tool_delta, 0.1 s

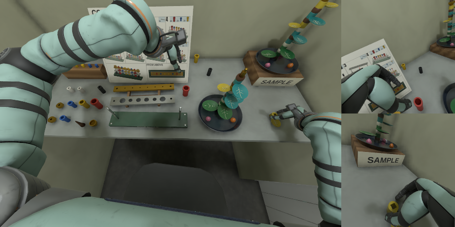R 438 444 219, -22 91 36, 86 1 52, 20, tips 12 17 104, 13 62 105, 6 37 63. L 21 261 318, 42 91 -4, -11 0 -99, 21, tips 13 -16 105, 13 -63 105, 5 -36 62. Base. Camera 465, -2 89 46, 100 3 0

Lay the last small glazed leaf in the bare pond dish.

R498500504500500500499t500500500i500500500m500500500 L500500500500500500501t500500500i500501500m500500500 B500500500
